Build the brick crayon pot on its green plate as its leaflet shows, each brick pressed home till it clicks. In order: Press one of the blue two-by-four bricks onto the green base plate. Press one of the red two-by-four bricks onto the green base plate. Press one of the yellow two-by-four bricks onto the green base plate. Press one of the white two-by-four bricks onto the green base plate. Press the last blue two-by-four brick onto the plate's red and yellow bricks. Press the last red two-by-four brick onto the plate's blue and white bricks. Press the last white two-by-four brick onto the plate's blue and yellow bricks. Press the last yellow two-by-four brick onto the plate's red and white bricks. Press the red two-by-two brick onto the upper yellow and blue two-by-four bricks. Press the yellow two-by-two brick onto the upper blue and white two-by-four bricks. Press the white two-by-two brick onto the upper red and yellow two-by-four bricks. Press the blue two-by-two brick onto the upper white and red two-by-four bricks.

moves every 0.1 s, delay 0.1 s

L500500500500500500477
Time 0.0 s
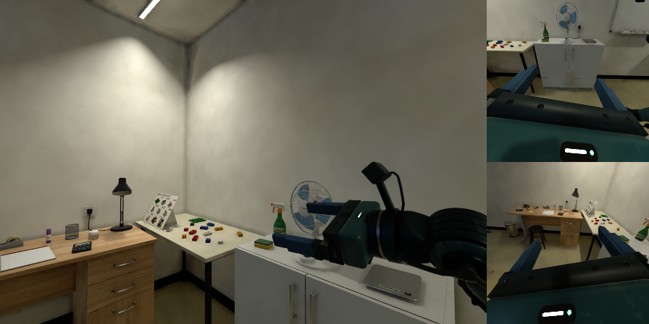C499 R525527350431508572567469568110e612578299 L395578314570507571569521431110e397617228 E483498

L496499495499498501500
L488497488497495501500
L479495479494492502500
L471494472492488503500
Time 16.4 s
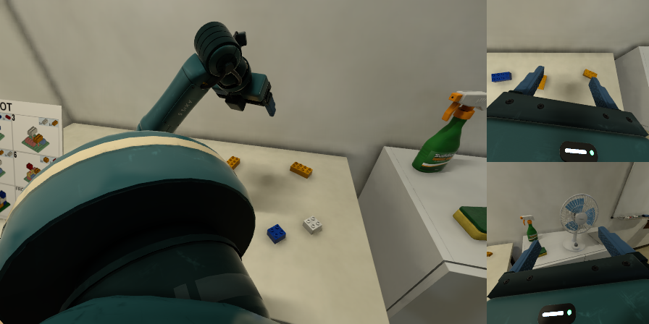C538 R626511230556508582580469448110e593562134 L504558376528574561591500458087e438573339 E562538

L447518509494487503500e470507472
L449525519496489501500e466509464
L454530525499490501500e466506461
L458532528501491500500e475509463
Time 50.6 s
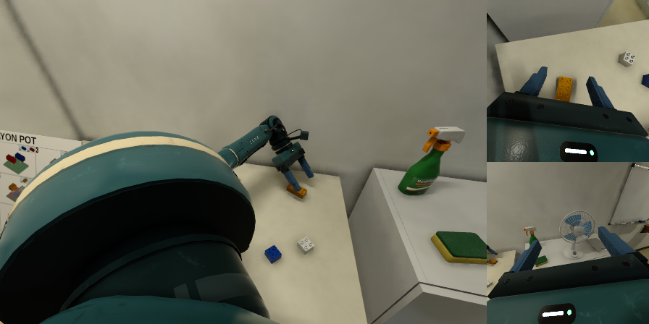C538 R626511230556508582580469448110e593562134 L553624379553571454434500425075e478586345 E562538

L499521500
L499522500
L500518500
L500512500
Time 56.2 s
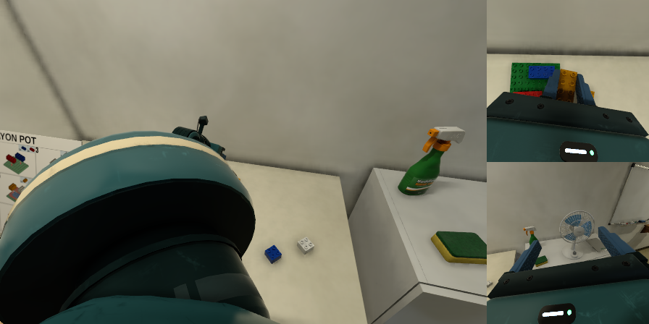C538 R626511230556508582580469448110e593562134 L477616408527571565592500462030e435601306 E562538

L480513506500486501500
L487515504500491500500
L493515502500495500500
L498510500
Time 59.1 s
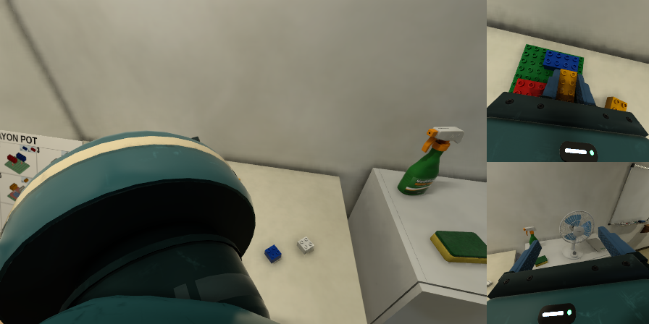C538 R626511230556508582580470448110e593562135 L471632410518564574597500476030e441607298 E562538

L500503499
hold
hold
L500502500499500500514
L500501500
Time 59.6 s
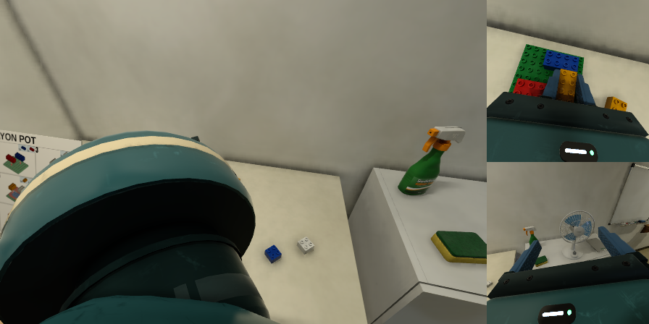C538 R626511230557508582580469448110e593562134 L471632410518565574597500476031e441607297 E562538

hold
hold
L500500500500500499500
hold
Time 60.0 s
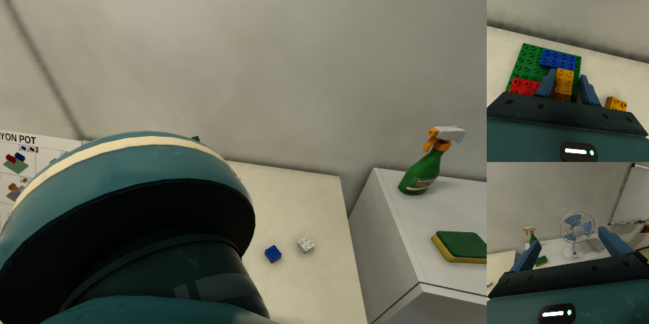C538 R626511230556508582580469448110e593562134 L471632409518565574597500476044e440607297 E562538

hold
L500493500
L500484500
L500474501
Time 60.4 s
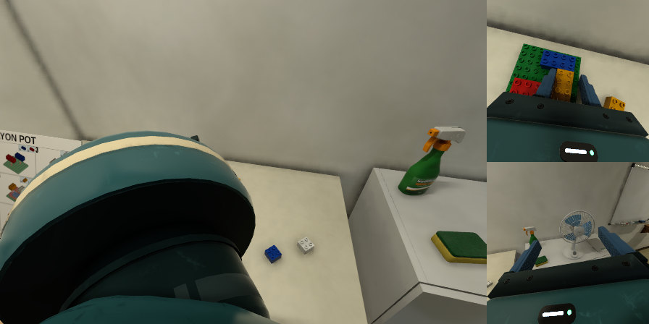C538 R626511230556508582580469448110e593562134 L471629409519565574597500476044e440607298 E562538

L500470501
L500472500
L500478500
L500488501
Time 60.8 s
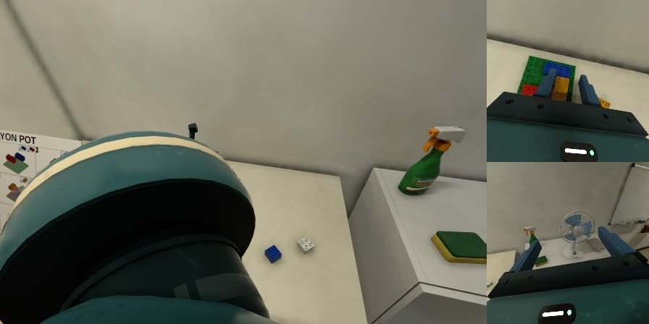C538 R626511230556508582580469448110e593562134 L471618409519565574597500476044e438605301 E562538

hold
L500500500
hold
L501500500
L502501500 B500500501
L504500501 B500500502
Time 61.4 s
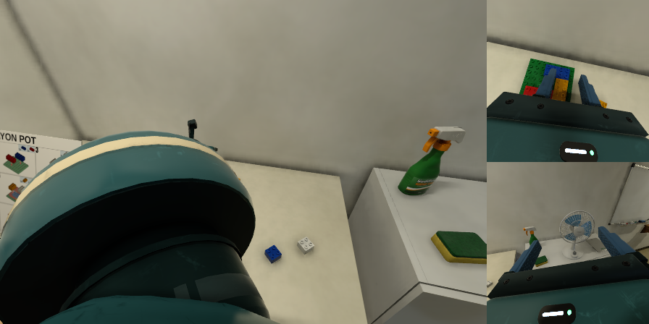C538 R626511230556508582580469448110e593562134 L471617409519565574597499476044e438604301 E562538

L506500501500501500500 B500500504
L508500501 B500500506
L510500501500502500500 B500500509
L513500502500502500500 B500500510
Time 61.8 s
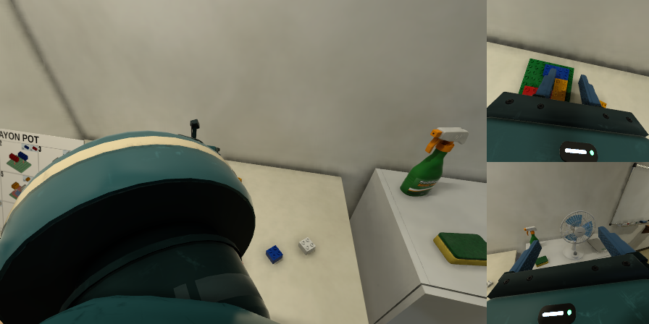C538 R626511230556508582580469448110e594562134 L474617410519565574597499475044e438605302 E562538

L515500502500503500500 B500500512
L517501501500503500500 B500500513
L519500501500503500500 B500500515
L522500501500503500500 B500500516
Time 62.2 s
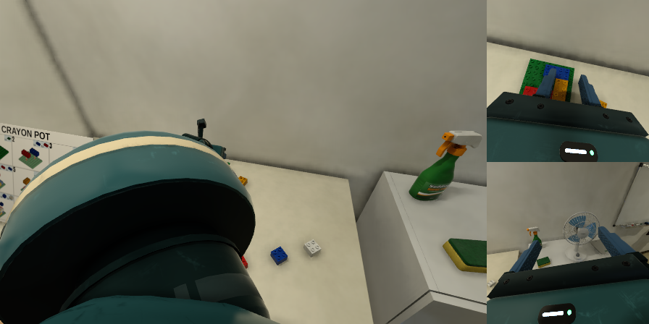C538 R626511230557508582580469448110e594562135 L480617410522565573596500471044e440605305 E562538

L523500502500503500500 B500500518
L525500501500504500500 B500500519
L526500501500504500500 B500500520
L528500500500505500500 B500500521
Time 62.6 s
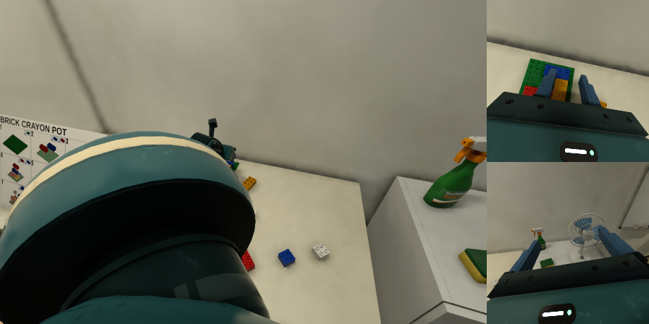C538 R626511230557508582580469448110e593562134 L488617411525565572594500467044e443605308 E562538

L529500500500505500500 B500500522
L530500500500505500500 B500500523
L531500499500505500500 B500500524
L532501498500505500500 B500500525
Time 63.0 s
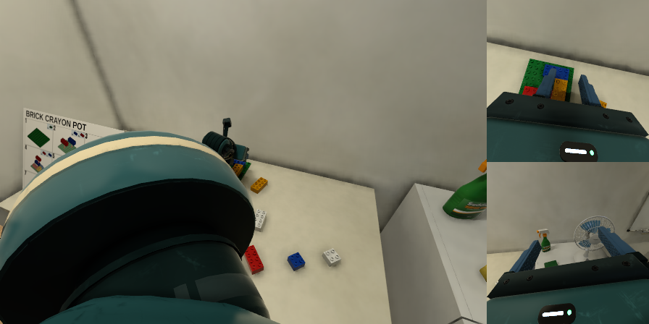C538 R626511230557508582580469448110e594562135 L502617411531565570592500460044e447606312 E562538

L533500498500505500500 B500500525
L533500497500505500500 B500500525
L533500496500505500500 B500500525
L532500496500505500500 B500500525
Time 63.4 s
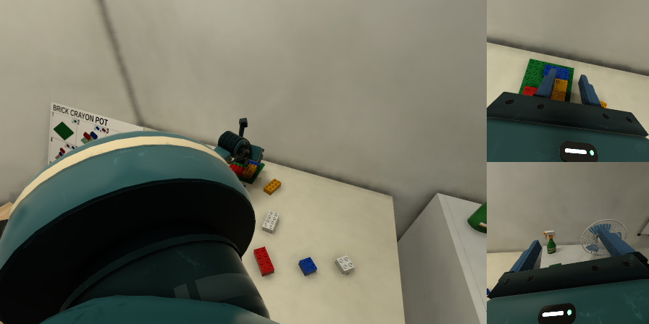C538 R626511230557508582580469448110e594562135 L516617410535565567589500454044e453606317 E562538

L533500495500505500500 B500500526
L533500494500505499500 B500500526
L532500494500505499500 B500500525
L531500494500505500500 B500500524
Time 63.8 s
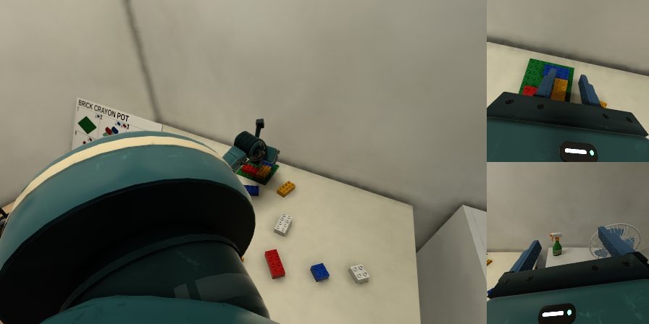C538 R626511230557508582580469448110e594562135 L529617408540565565585500448044e459606320 E562538

L530500494500505500500 B500500524
L529500493500505500500 B500500523
L528500493500505500500 B500500522
L526500492500505500500 B500500521
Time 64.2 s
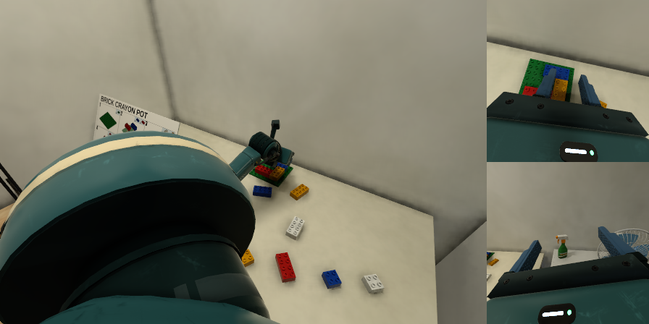C538 R626511230557508582580469448110e593562134 L540617406544565562582500442044e465606322 E562538

L525500492500504500500 B500500520
L523500493500504500500 B500500519
L522500493500504500500 B500500518
L520500494500503500500 B500500517
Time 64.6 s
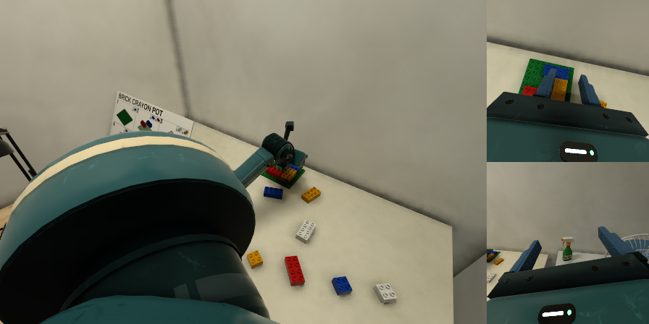C538 R626511230557508582580469448110e594562135 L552617403548565559578500437044e471606324 E562538

L518500494500503500500 B500500515
L516499494 B500500513
L513500495500502500500 B500500511
L511500496500502500500 B500500509
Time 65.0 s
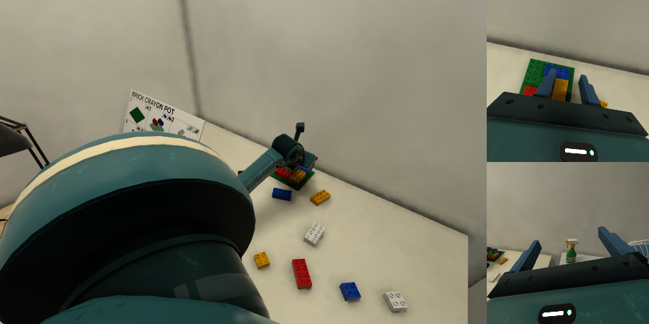C538 R626511230557508582580469448110e594562134 L559617400550565558575500434044e475606325 E562538

L509500496500502500500 B500500508
L508500497 B500500506
L505500498500501500500 B500500504
L503500499 B500500502
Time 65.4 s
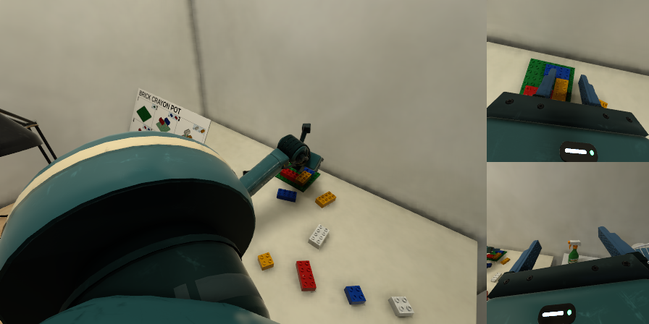C538 R626511230557508582580469448110e593562134 L563617399551565556574500433044e478606325 E562538

hold
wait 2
R500499500 L500499500
R500494500e500494500 L500494500e500494500
R500487500e500487500 L500486500e500486500
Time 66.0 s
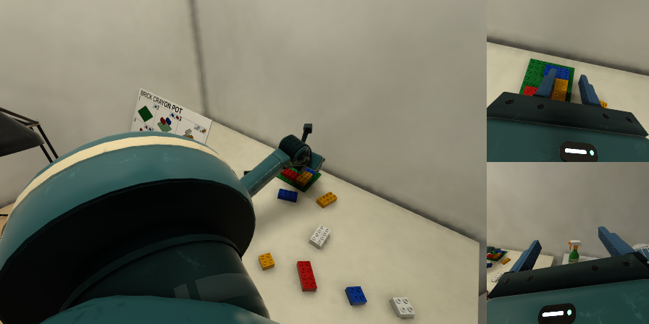C538 R626511230556508582580469448110e593561134 L563617399551565556574500432044e478605325 E562538

R500479500e500480500 L500479500e500480500
R500475500e502476501 L500475500e500478501
R500473500e503475502 L500473500e500477502
R500476500e502477501 L500476500e500478501
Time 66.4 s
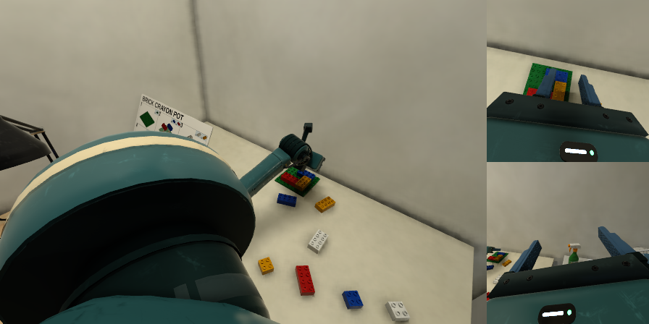C538 R626510230557508582580469448110e594560135 L563615399551565556574500432044e478604326 E562538

R500478500e500479500 L500478500e500479500
R500479500e500479500 L500480500e500479500
R500479500e500479500 L500479500e500479500
R500480500e499480500 L500480500e500479499
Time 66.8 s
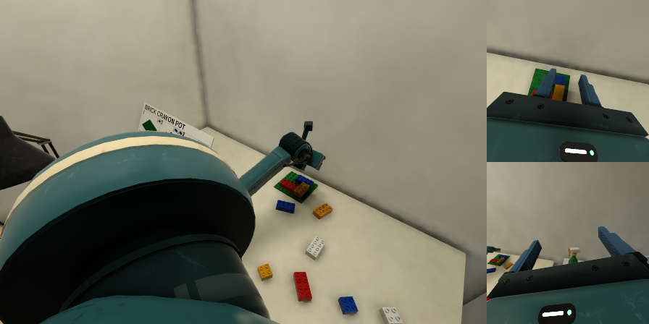C538 R626509230557508582580469448110e594560135 L563615399551565556574500432044e478604326 E562538

R500479500e500478500 L500479500e500478500
R499478500e500478500 L500479500e500478500
R500478500e500478500 L500479500e500479500
R500482500e498481499 L500482500e500480499
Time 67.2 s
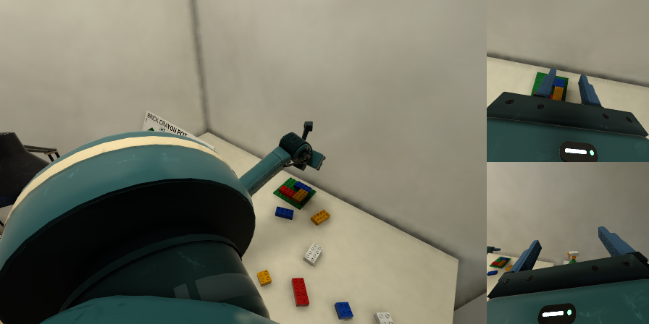C538 R626509230557508582580469448110e594560135 L563615399551565556574500432044e478604326 E562538

R500488500e496485497 L500488500e499483498
Le499491498
hold
hold
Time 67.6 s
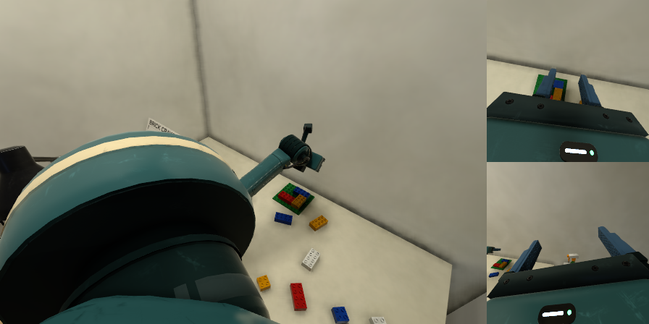C538 R626511230556508582580469448110e593562134 L563617399551565556574500432044e478606325 E562538

hold
hold
E496502
E476509
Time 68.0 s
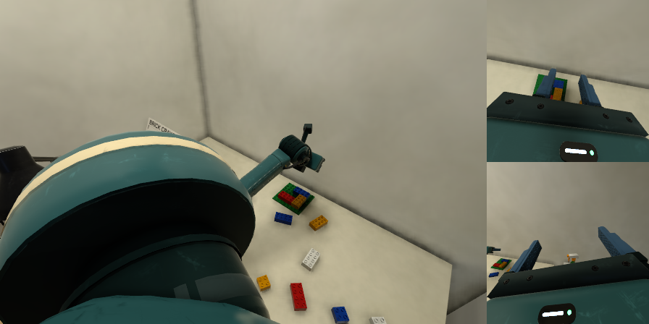C538 R626511230556508582580469448110e593562134 L563617399551565556574500432044e478606325 E562538

E446519
E416529
E401534
E408532
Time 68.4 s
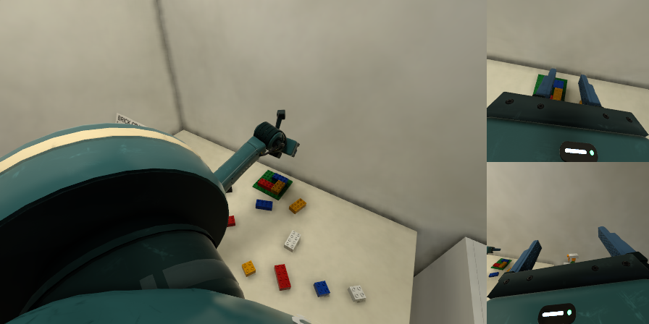C543 R623509258537508593589469467110e612560157 L524615409538565566587500450044e457604318 E549542

E435522
hold
hold
hold
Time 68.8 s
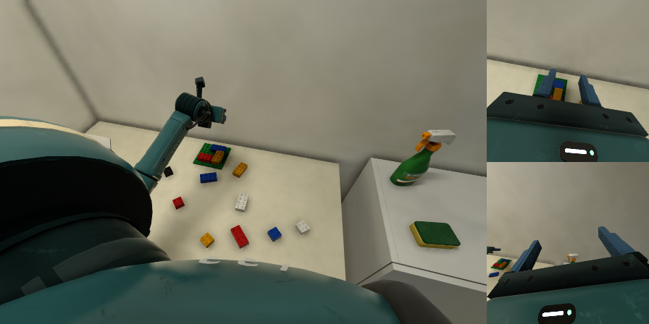C548 R611507290510508599595469492110e627558190 L474613409518565574597500476044e434602304 E534548

hold
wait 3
L502500500500501500500
L506500499501503499500
L513500497502506498500
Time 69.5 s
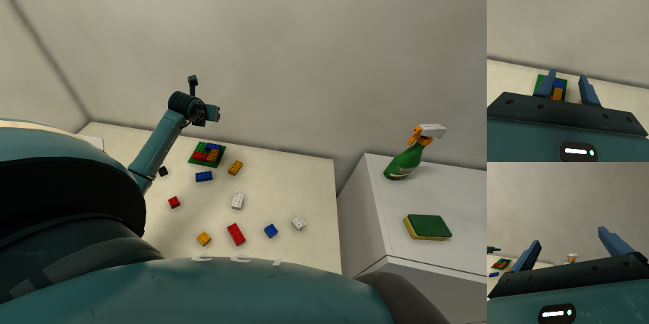C548 R610507291510508599595469493110e628558192 L473613408518565574597500475044e434602303 E533548

L522499495503510497500e502503495
L530498492505514496500e504505494
L536496489507517494500e503506492
L541494486509519493500e502506490
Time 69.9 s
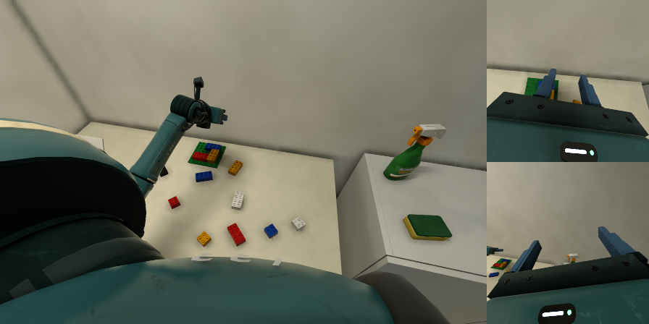C548 R610507291510508599595469493110e628558192 L483613406533559573592498460044e434604301 E533548

L545489484512520491500e502506489
L546484481514519489500e503507487
L544480478516517487500e503508485
L540475477519515485500e503508484
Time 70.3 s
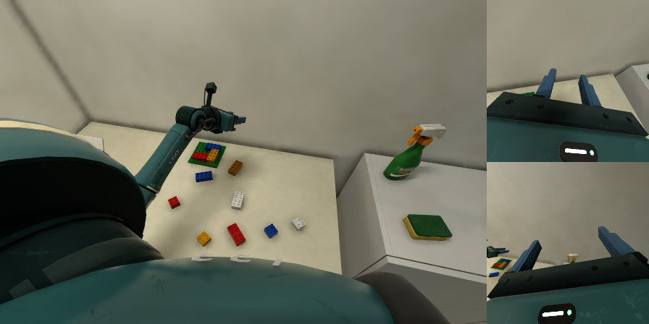C548 R610507291510508599595469493110e628558192 L501608399559541570577496437044e436607295 E533548

L534470477520511483500e503508483
L525467479520506482500e503508482
L515467482519500482500e503508480
L503471486517494482500e503507480
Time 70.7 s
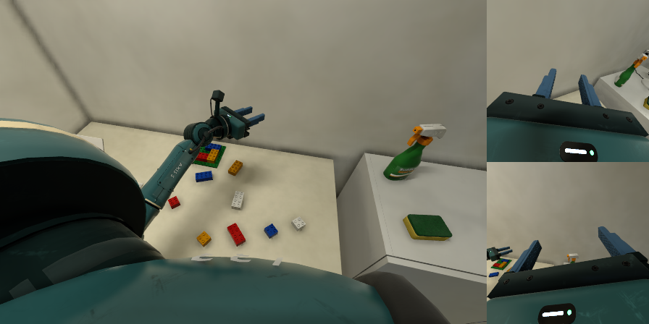C548 R610507291510508599595469493110e628558192 L514595390574505567568499426044e438610288 E533548

L492476490514488483500e503506478
L483486495509483486500e503506478
L476497498504479489500e504506478
L471510500498476493500e504505477
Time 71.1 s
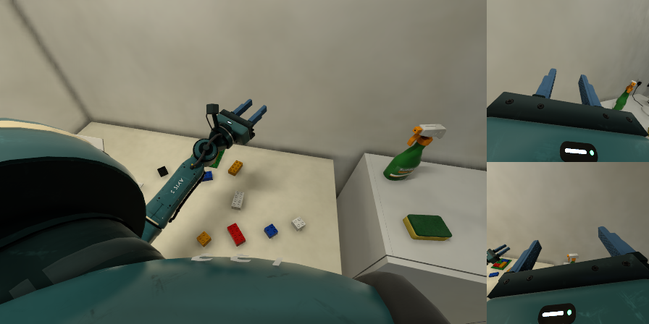C548 R610507291510508599595469493110e628558192 L510587386558478579580494440044e439613279 E533548

L469522499492475496500e504504477
L470537496485477501500e504503477
L472548492480479504500e505504477
L478555486476483507500e505502478
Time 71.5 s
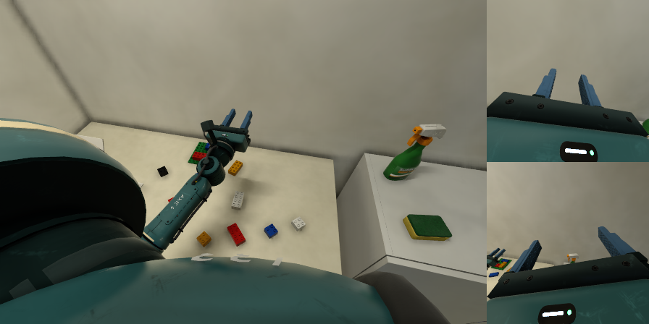C548 R610507291510508599595469493110e628558191 L497599385527489596595485471044e441614269 E533548

L484559479474488509500e504501480
L490560473472493510500e504501481
L495559468472497510500e503501482
L501554463473501510500e503500484
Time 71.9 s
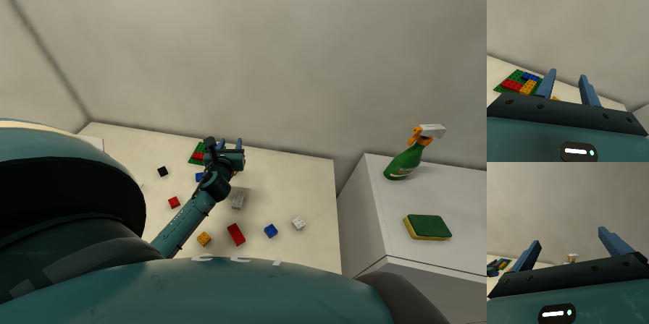C548 R610507291510508599595469493110e628558192 L491623376511529595599490491044e442615261 E533548

L504547461475504509500e503499486
L506540462477506507500e503499488
L507533465480507506500e502499490
L508526469483507505500e502499492
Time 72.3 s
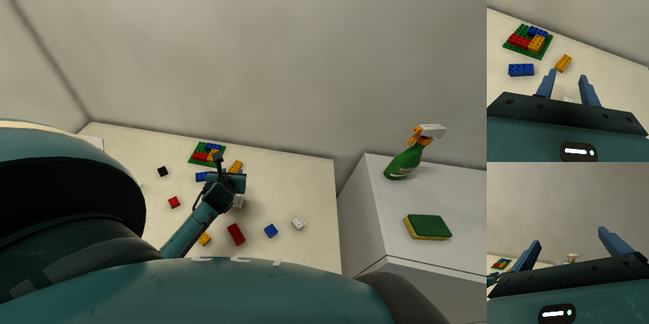C548 R610507291510508599595469493110e628558192 L493642360511560579599498487044e443614255 E533548

L507519475487506503500e502499494
L505513481491505502500e501500496
L503508489494503501500e501500498
L501503496
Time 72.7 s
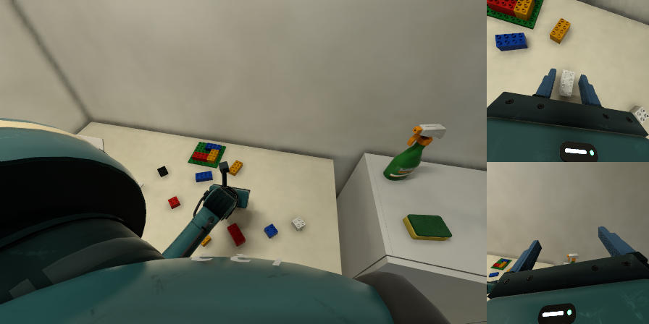C548 R610507291510508599595469493110e628558192 L496649351514573567598500479044e444614253 E533548

hold
L500500500
hold
L500500500500500500511
hold
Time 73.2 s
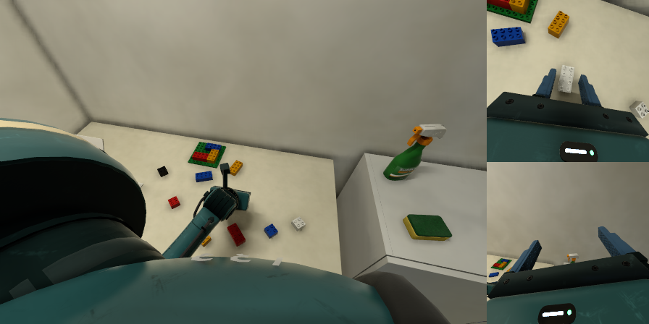C548 R610507291510508599595469493110e628558191 L496650350514574565598500479045e444614253 E533548

hold
hold
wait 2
L501507498e494500503
L501515497e489499506
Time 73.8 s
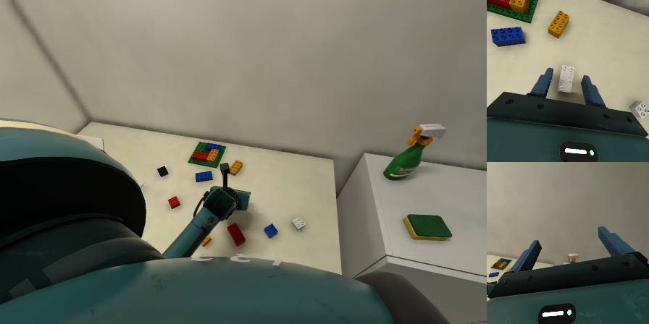C548 R610507291510508599595469493110e628558192 L496650350514574565598500479055e443614254 E533548

L500522497e491499504
L500523498
L500520499
L500513499
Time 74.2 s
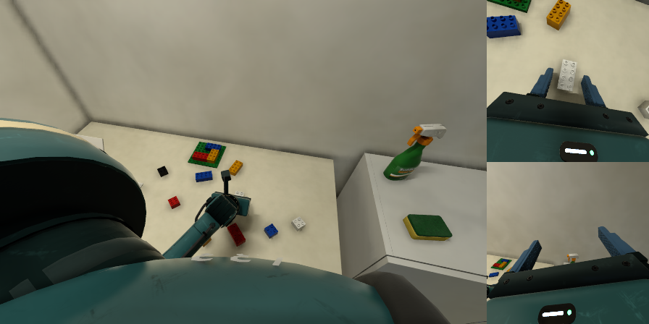C548 R610507291510508599595469493110e628558192 L496658349514574565598500479055e441614255 E533548

L500507500
hold
hold
hold
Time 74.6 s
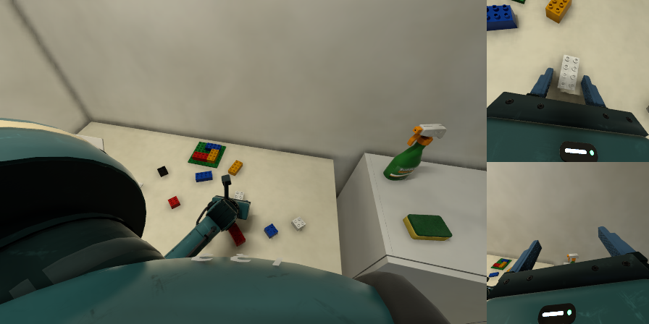C548 R610507291510508599595469493110e628558192 L496661349514574565598500479055e441614255 E533548

hold
L500501500
L501502500
L501502500
L501501500
L500501500
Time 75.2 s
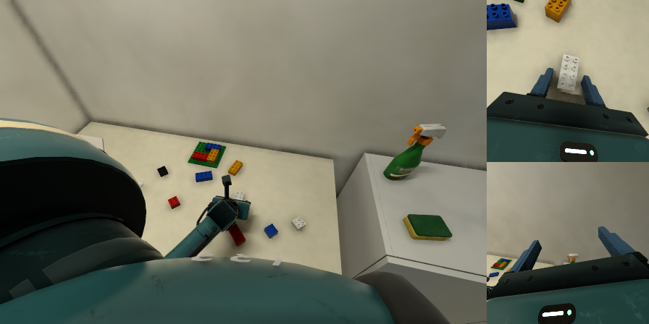C548 R610507291510508599595469493110e628558192 L496662349514574565598500479055e441614255 E533548

hold
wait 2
L500500500500500500460
L500500500500500500460
L500500500500500500460
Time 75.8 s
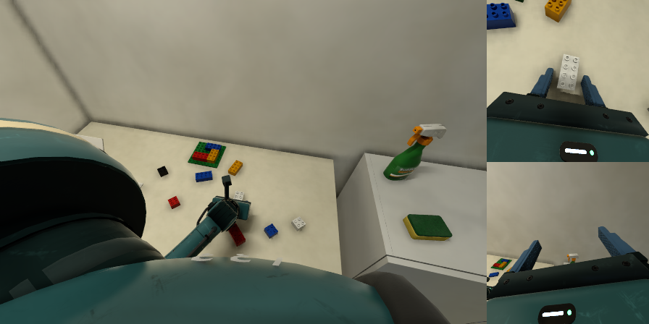C548 R610507291510508599595469493110e628558192 L496662349514574565598500479045e441614255 E533548

L500500500500500500460
L500500500500500500464
hold
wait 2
L500490500
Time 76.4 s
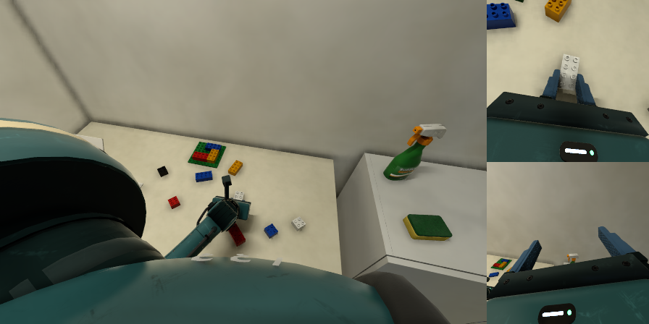C548 R610507291510508599595469493110e628558192 L496662349514574565598500479030e441614255 E533548

L501478501
L501465504501501500500e499500503
L502457509502502499500e499500508
L504456520504504498500e494500520
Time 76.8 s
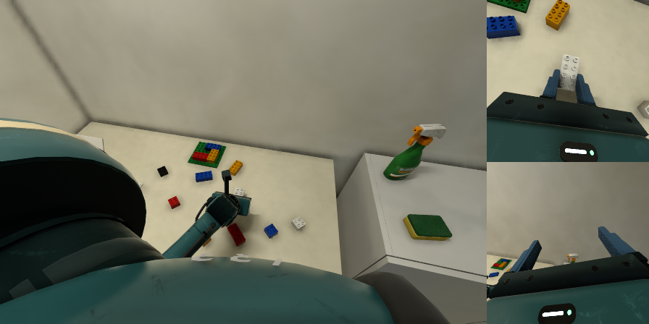C548 R610507291510508599595469493110e628558192 L497651350515574566598500478030e440614256 E533548

L506462532506506497500e483498538
L506479544508508495500e480495545
L505496551509509494500e477491548
L499506554508509495500e477486548
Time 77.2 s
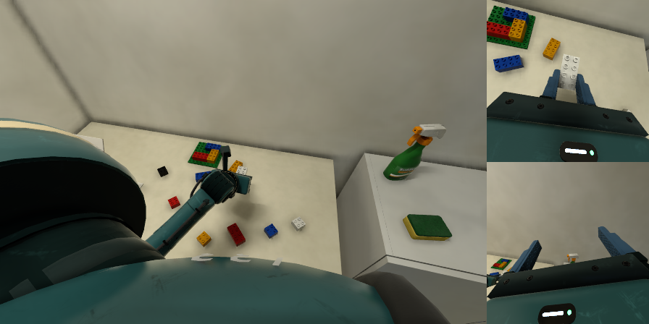C548 R610507291510508599595469493110e628558191 L499639364525567570595497469030e433612273 E533548

L492507554506508497500e480484546
L483507552504505498500e480479545
L476509548e482478541
L469510545500500501500
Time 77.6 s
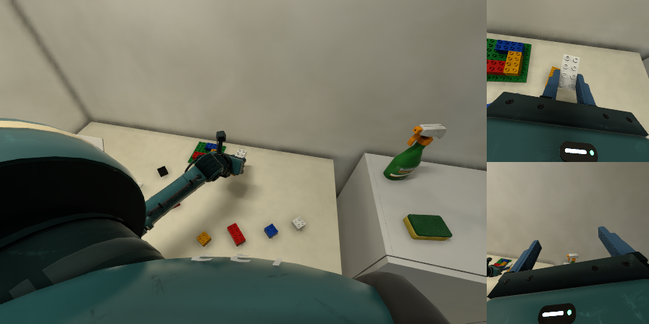C548 R610507291510508599595469493110e627558191 L495642386534560573592497460030e425604292 E533548

L465510541498498502500e486475535
L459508537496496503500
L455506534495494504500
L452503529493493504500
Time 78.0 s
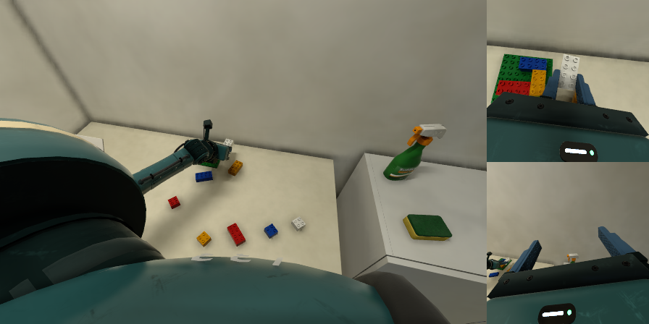C548 R610507291510508599595469493110e627558191 L480646402530564571593498463030e420594305 E533548

L452501524492492504500
L457502519493493503500
L465506513494494503500e496485513
L477509508496496502500
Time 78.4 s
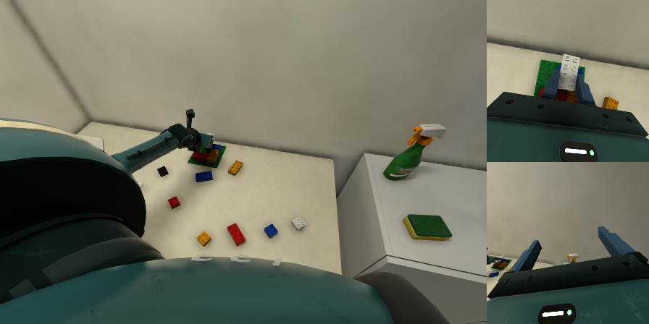C548 R610507291510508599595469493110e628558191 L461647412520572567596499473030e417586311 E533548

L487510504498497501500
L495508501
L499504500
L500501500
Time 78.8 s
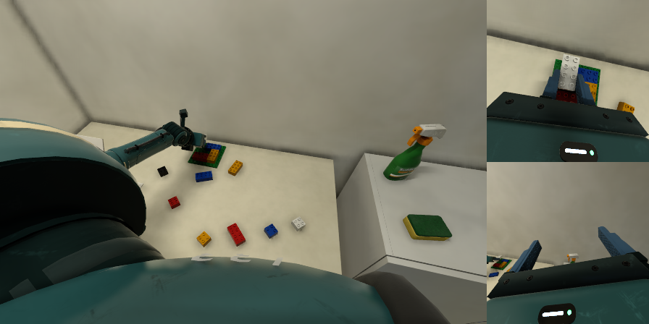C548 R610507291510508599595469493110e628558191 L456650413516574565597500476030e418586312 E533548

hold
hold
L499501500499501501500
L498504500
L498509500
